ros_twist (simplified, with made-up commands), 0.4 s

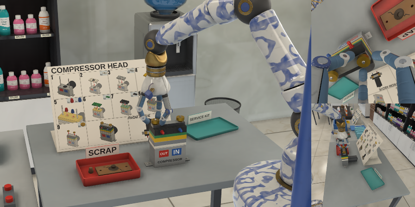R 525 182 161, 1 -1 -100, 97 24 1, 38, tips 0 -27 146, 24 14 146, -23 13 146. Base. Camera -753 1001 797, 79 -50 -36, -54 -84 1

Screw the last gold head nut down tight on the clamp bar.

twist: {linear: {x: 0.002, y: 0.000, z: 0.000}, angular: {x: -0.02, y: 0.01, z: 1.91}}
gripper: {position: 0.029}
thumb: {thumb_x: 0.000, thumb_y: 0.010, thumb_z: -0.003}
index: {index_x: -0.010, index_y: -0.005, index_z: -0.003}
middle: {middle_x: 0.013, middle_y: -0.008, middle_z: -0.005}
cmd_vel: {linear: {x: 0.000, y: 0.000}, angular: {z: 0.000}}
